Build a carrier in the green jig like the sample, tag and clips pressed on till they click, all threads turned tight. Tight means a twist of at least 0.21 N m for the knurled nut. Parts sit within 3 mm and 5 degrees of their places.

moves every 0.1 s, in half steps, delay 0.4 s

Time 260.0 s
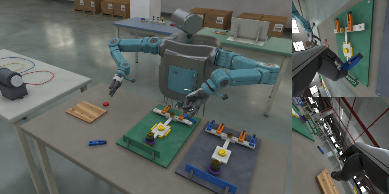C530 R453657528462571441503437423029t515517624i515577625m506544574e441620640 L556643463462569439563471428008t517470624i517439625m506455562e652603501

B501465558
B501468552
Lt501479493 B501472546
B501477539
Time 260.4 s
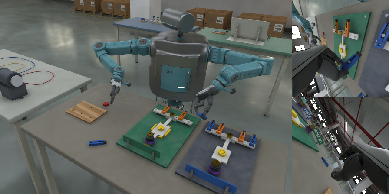C530 R457657509476571434519437425029t515517624i515577625m506544574e421620617 L571643468476569432577471443007t519469624i517439625m506455562e657603526

B500481531
B500486523
B500491515
hold
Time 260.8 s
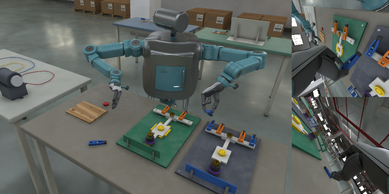C530 R462657498486571431530437429029t515517624i515577625m506544574e411620599 L581643474486569429584471455008t519469624i517439625m506455562e658603543

Lt500479493
hold
hold
hold
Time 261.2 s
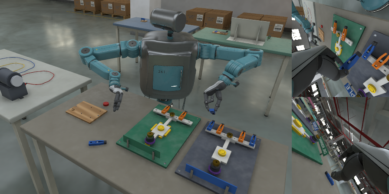C530 R464657494489571430534437430029t515517624i515577625m506544574e408620592 L584643476490570429587471459008t519470624i517439625m506455562e657603549

R484498476513502500500t501504500i500496500
R469496453525504499500i500495500
R457496430534504498500t500504500i500495500
R450496419539506495500t500504500i500496500
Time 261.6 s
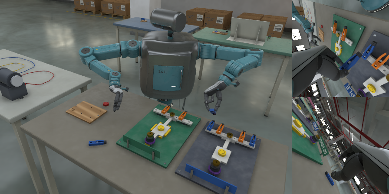C530 R464657494489571430534437430029t515517624i515577625m506544574e408620592 L584643476490570429587471459008t518470624i517439625m506455562e657603549

R446498412545510491500t500501500
R441504406550512488500t500499500i500499500
R444508409548512488500t499500500i500499500
R448514419541512488500t500505499i500495499m500500499e552480407
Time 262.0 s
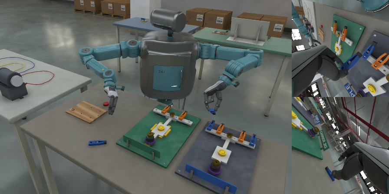C530 R456657481488585449530454416022t515521624i515572625m506544574e410618584 L584643476490570429587471459008t518470624i517439625m506455562e657603549

R451522428538514487500t500502500i499500500m500500501
R458534439531514489500t501503500i500497500m499500500
R469550453524510491500t500499500i500502500m500500501
R481554473514506494500i500501500
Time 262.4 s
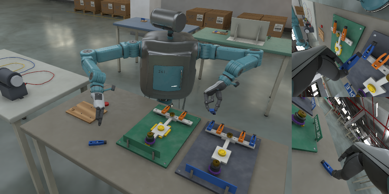C530 R444659463493598481520483403020t515522624i516570625m506544574e419614564 L584643476490570429587471459008t518470624i517439625m506455562e657603549

R490546491t500499500
R496528501
hold
hold
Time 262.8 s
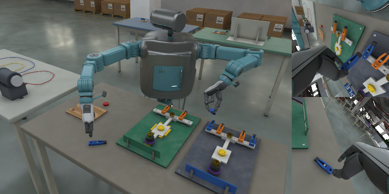C530 R438667454501600500512499401018t515523624i516570625m506543574e432617550 L584644476490570429587471459008t518470624i517439625m506455562e657603549

Lt500479493
hold
hold
hold
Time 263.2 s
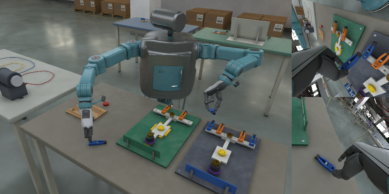C530 R438671454500600500512500401019t515523624i515570625m506543574e432618549 L584643476490570429587471459008t518470624i517439625m506455562e657603549

R499502502
hold
hold
hold
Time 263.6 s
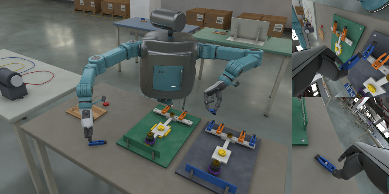C530 R438671454500600500512500401019t515523624i515570625m506543574e432618549 L584643476490570429587471459008t517470624i517439625m506455562e657603549

R501512498
R501526498
R501532498
R501532498
R502526501
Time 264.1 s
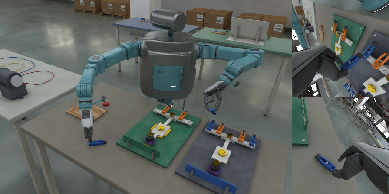C530 R438671454500600500512500401019t515523624i515570625m506543574e432619549 L584643476490570429587471459008t517470624i517439625m506455562e657603549

R502518501
R500510500
hold
hold
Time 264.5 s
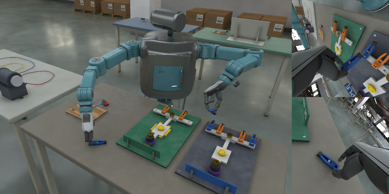C530 R438678454500600500512500401019t515523624i515570625m506543574e433622549 L584643476490570429587471459008t517470624i517439625m506455562e657603549

R500500500
Rt500502500i500498500 L497500501503500499500
Rt500504500i500495500 L484502510517498499500
L466508521536498499500
R500500500t500504500i500495500 L447516530556498494500
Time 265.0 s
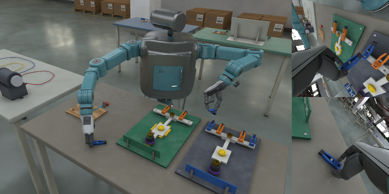C530 R438680454500600500512500401019t515523624i515570625m506543574e434623549 L584643476490570429587471459008t517470624i517439625m506455562e657603549

Rt500503500i500495500 L434528536572500491500
Rt500503500i500495500 L430544537574504490500e396506430
Rt500503500i500495500 L434560536570506490500e395520440
Ri500496499 L452568527551506491500
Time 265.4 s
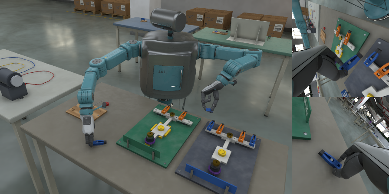C530 R438680454500600500512500401013t515527624i515566625m506543574e434623549 L578646480492585448587480454008t517470624i517439625m506455562e650602542

Rt501511497i502489496m500500497 L472568516529504494500
R499496502t501519494i503481493 L487558507513502498500
R502490501t502521493i504480492m500500497 L497544501
R500480500t502522493i504479492m500500497 L500524500
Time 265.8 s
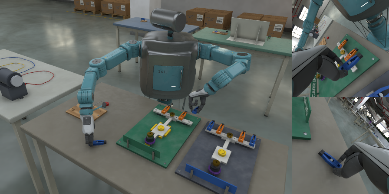C530 R438680454500600500512500401010t515528624i515562626m506543574e433623549 L565658490498600494584498446008t517470624i517439625m506455562e629606530

R501472503497500501500m500500497
R513456512488496505500m500500497e464474529
R530440526477492507500m500500497 L500500500
R546446541467486511500
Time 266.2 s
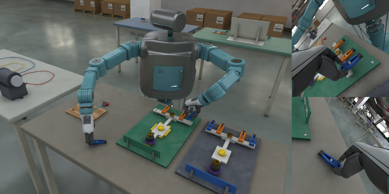C530 R438678454500600500512500401007t515530624i517561625m506544571e433622549 L563667491499600501583501445008t517470624i517439625m506455562e626612528

R559458554460482513500t504521493m500500497
R571468560456480514500
R585472570456476514500t505521493m500500497
R595476578457472512500
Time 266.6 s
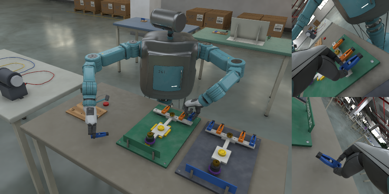C530 R443667458495599484518485403007t514530624i519561625m506544567e423617559 L563668491499600500583501445008t517470624i517439625m506455562e626612528

R598480583464470510500
R598486581472470508500m500501498
R597490578483470507500
R596494576494470505500
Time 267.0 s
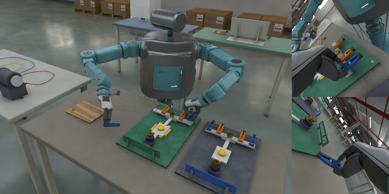C530 R460660472490587452536458417007t515530624i519561625m506544564e414620574 L563668491499600500583501445008t517470624i517439625m506455562e626612528

R594496575508470502500t505521493
R596498574518470502500e507488479
R595500571529470503500e514478460
R596504570538470506500e524476443
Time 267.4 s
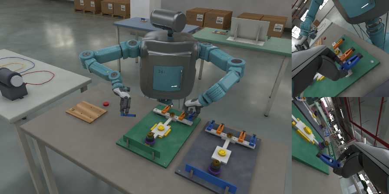C530 R481657488498579439554450433008t515530624i519561625m506545562e412623580 L563668491499600500583501445008t517470624i517439625m506455562e626612528

R596508568550470509500e539470422
R594514563557472513500e554464406 Lt503479493i502520493
R581522555557476518500
R564530543549482517500
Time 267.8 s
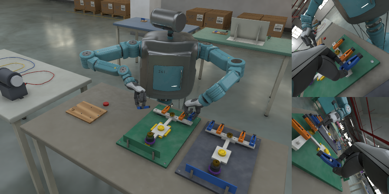C530 R501658504508590456570464438008t517530624i519561625m506545562e415619572 L563668491499600500583501445008t517470624i517439625m506455562e626612528

R538536526531490509500
R514536510511496504500t504522492
R501522503 L500500500
hold
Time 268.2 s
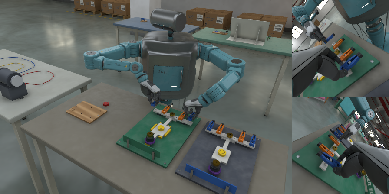C530 R518663518501600494583496444008t517530624i519561625m506545562e427613554 L564668491499600500583501445007t518469624i517438626m506455562e626612528

hold
hold
hold
hold
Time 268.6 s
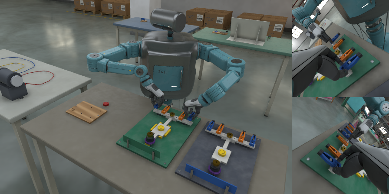C530 R520668519499600500584500445008t518530624i519561626m506545562e430615551 L564668491499600500583501445007t518469624i517438626m506455562e626612528

R499502497499500497500 L498502499502502501500
R497504495495502496500 L496502499504504501500
R497506497 L494506498504504501500
R498508499499500497500 L496510499
R500510500 L500510500
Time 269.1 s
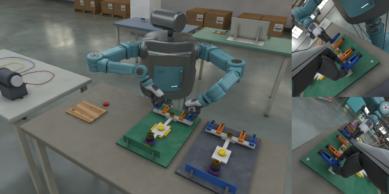C530 R520668519500600499584500445008t518530624i519561626m506545562e429615552 L564668491499600500583501445007t518469624i517438626m506455562e625612528

R501512498 L500508500
R498510499 L498508499
R498508499 L498510499
R500508500 L500508500
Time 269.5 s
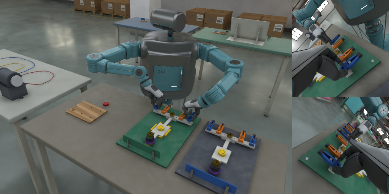C530 R520669519502600497583497445008t518530624i519561626m506545562e428617553 L563669490498600502582503443007t518469624i517438626m506455562e623614528

R500506500 L500506500
Lt501480493i502521492
R500500500 L500500500
Rt503520493
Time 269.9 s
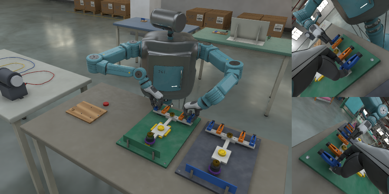C530 R520671518502600497583497445008t519530624i519561626m506545562e428618553 L563671490498600502582503443007t518469624i517438626m506455562e623615528

hold
hold
hold
hold
Rt501511497i500488496 Lt500489497i501511496
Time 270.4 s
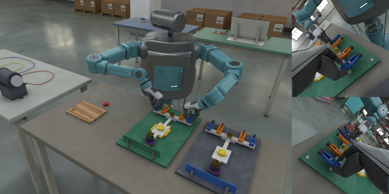C530 R520671518502600497583497445008t519530624i519561626m506545562e428618553 L563671490498600502582503443007t518469624i517438626m506455562e623615528

Rt499500500i500499500 Lt501500500i500501500
Rt500499500i500501500 Lt500501500i500499500
Rt500499500i500502500 Lt500501500i500498500
R500498500t500498500i500502500 L500496500t500502500i500498500
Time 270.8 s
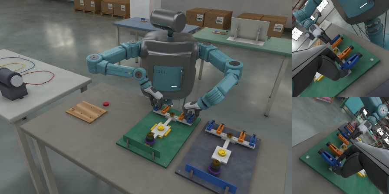C530 R520671518502600497583497445008t519530624i519561626m506545562e428618553 L563671490498600502582503443008t518469624i517438626m506455562e623615528

R500492500t500498500i500502500 L500492500t500502500i500498500
R500484500t498494500i499507500m500499504 L500486500t499507500i500493500m500501504
R497482501501500503500i498506499m500499506 L501480498499500497500t498505500i499494499m500502507
R490480505510502516500t497497500i497505499 L509478492488500484500t498503500m500501508
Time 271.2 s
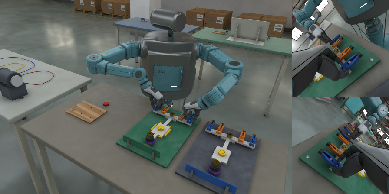C530 R520671518502600497583497445011t519528624i519564626m506545562e428618553 L563671490499600502582503443011t518471624i517436626m506455562e623614528

R484480512521502527500m500500506 L517480486479500473500i499499500m500501507
R484490512523500528500m500500506 L519490487479500473500t499500500i499500500m500500505
R487502508516500522500m500500505 L516502490486500479500t499500500
R492506506508500513500t499500500m500500502 L508506494493500487500m500500502
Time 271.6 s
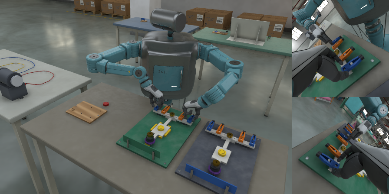C530 R519668519500600499583499444018t518523624i517569626m506544567e429615552 L563668490501600501582500443018t517477624i516430625m506456567e623611528

Rm500500502
hold
hold
hold
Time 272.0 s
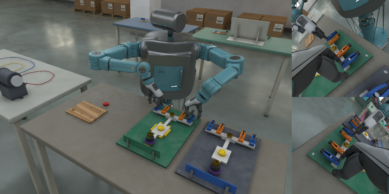C530 R515667521482598512581522445019t516523624i516571625m506543573e434611548 L567666487518598488580478444019t516477624i515429625m506457573e623607528

hold
R500506500 L500506500
R500512500 L500512500
R500514500 L500514500
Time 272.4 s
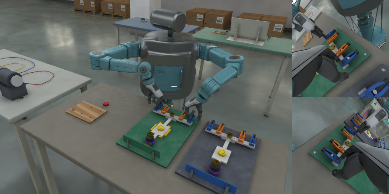C530 R515667522481597512581523446019t515523624i516571625m506543574e434611547 L567666487519597488580477444019t515477624i515429625m506457574e623607528

R500514500 L500516500
R498520499i499501501 L503520499
R498524499 L503524499i500497501
R496528501 L505528497
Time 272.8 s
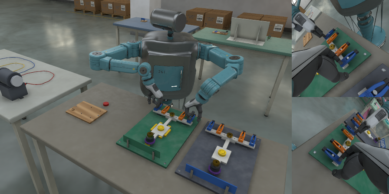C530 R515668522481597512581522446019t515523624i516570625m506543574e434611547 L567667487519597488580478444018t515477624i515430625m506457574e623607528

R495530503i499506502 L505532497i500494502
R493530502 L508532496499500496500i499492502
Ri499509502 Li499490503
Ri499510502 Li499488503
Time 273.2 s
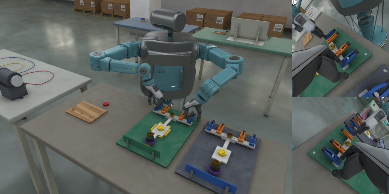C530 R516668521483598510581520445017t515523624i515566624m506543574e434612548 L566668488518598488580478444016t515477624i516434624m506457574e623608528

Ri499512502 Li499487503
R493526502i499513502 L511526493i499486504
R492510504503500503500i499514502 L511510493501500496500i499484504
R492490504500500500500i499514502 L510494495501500498500i499484503
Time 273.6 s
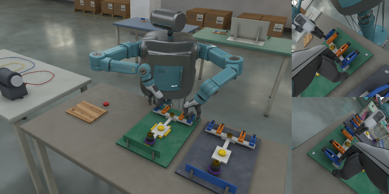C530 R516669521484598510581519445016t515523624i515565624m506543574e434613548 L566669488517598487580479444015t515477624i516436623m506457574e623608528

R497478501i500513502 L505484497i499485502
R499468497497502501500 L502472501498500499500i499488501
R495452490494504498500i500501500 L510446503491500503500i500496500
R488436479490508491500i500493499 L529426503481500507500i500508499e553454525
R471432458477516480500i500491499 L561422504462502513500i501510498
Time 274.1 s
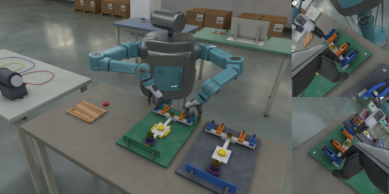C530 R515667522484598510581518445020t515523624i515573626m506543575e432612549 L568667487517598487580479444020t515477624i515426627m506457574e624608528

R455436436462526474500 L590430507448504519500i501509498
R446450425453534471500 L598448509442506520500
R442464417447538469500 L592468508445506516500i500502500
R438478416442540471500 L574484504456506514500e586518587
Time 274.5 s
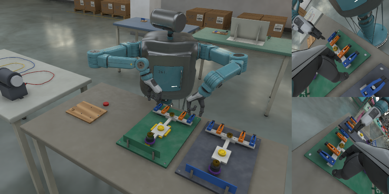C530 R513656518489599504579511440022t515523624i515575626m506543574e428608553 L572655487514596477581476446022t515477624i515423627m506457574e636600534

R439486418443540476500 L554492502468504509500
R447492427447538481500 L529498501482502503500
R457498436452534485500
R467502450462526488500e506540500
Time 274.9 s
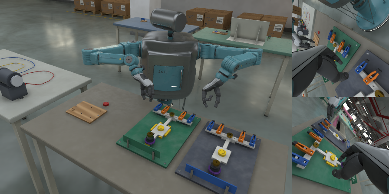C530 R502646500508595469560471425019t515523624i515571626m506543574e417614567 L591644487500580440583466455019t515477624i516429625m506457574e661602554

R477502466473520494500
R489500482484510497500
hold
hold
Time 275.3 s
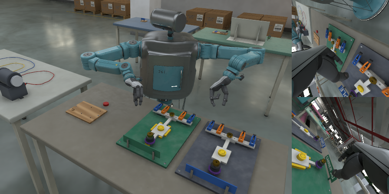C530 R492643484507576435534437430019t515523624i515571626m506543574e416624570 L596643487497572431583463458018t515477624i516429626m506457574e665603558

hold
hold
hold
hold
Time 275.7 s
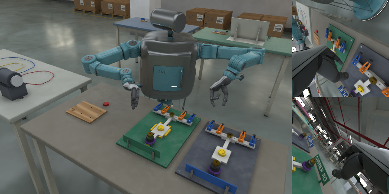C530 R489643480504569428528430434019t515523624i515571626m506543574e417626569 L596643487497572431583463458018t515477624i516429626m506457574e664603558

hold
hold
hold
hold
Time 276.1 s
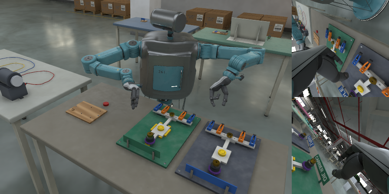C530 R489643480504569428528430434019t515523624i515571626m506543574e417626569 L596643487497573431583463458018t515477624i516429626m506457574e664603558

hold
hold
hold
hold
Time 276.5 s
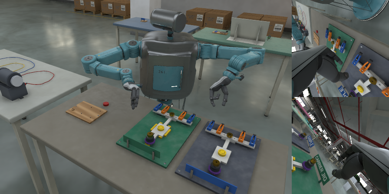C530 R489643480504569428529430434019t515523624i515571626m506543574e417626569 L596643487497573431583463458018t515477624i516429626m506457574e664603558

done
